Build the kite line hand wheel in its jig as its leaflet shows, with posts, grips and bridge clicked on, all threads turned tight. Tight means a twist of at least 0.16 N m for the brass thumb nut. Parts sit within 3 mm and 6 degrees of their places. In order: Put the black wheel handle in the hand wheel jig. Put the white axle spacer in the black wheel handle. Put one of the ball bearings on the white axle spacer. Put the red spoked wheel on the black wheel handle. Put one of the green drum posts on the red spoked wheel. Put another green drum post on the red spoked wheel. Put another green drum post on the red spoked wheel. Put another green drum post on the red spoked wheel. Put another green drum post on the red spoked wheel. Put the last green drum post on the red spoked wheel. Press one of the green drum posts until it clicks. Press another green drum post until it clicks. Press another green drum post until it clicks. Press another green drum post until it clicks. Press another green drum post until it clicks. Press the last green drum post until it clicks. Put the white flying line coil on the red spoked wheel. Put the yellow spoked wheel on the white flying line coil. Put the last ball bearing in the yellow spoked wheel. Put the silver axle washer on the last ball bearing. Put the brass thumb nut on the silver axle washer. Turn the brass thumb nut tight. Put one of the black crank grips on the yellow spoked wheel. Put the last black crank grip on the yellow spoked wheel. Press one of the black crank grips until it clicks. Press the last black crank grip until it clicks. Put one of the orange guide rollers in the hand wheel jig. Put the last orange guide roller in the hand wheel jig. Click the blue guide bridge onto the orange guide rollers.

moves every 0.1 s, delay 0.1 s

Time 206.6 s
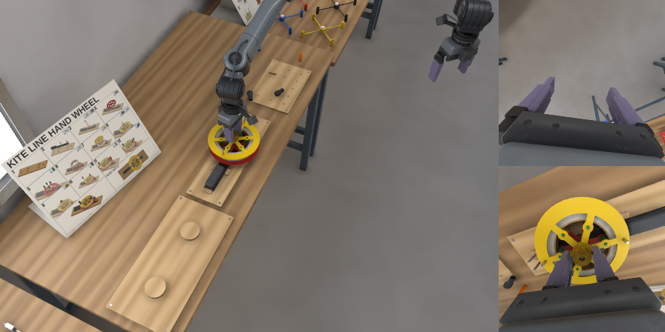C553 R487802504500600499465499407039e526698568 L650746517500600500594500534094e669704605

R500500499500444500500
R500500500500445499500
R501499499500445499500
R500499499500445500500
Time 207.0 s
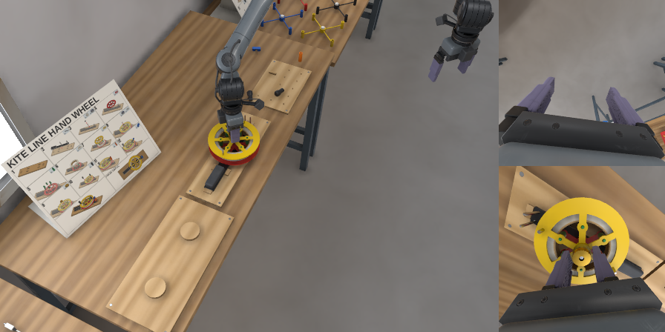C553 R487802504500600500548499412039e519692564 L650746517500600500594500534094e669704605

R500500500500445500500
R501500500500444500500
R501499500500444500500
R501500500500445500500
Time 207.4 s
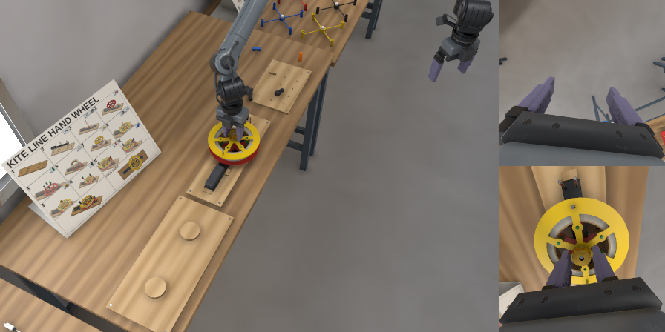C553 R487802504500600500598500479039e516688560 L650746517500600500594500534094e669704605

R500500500500445500500
R501500500500444500500
R500499500500444500500
R500500501501444500500
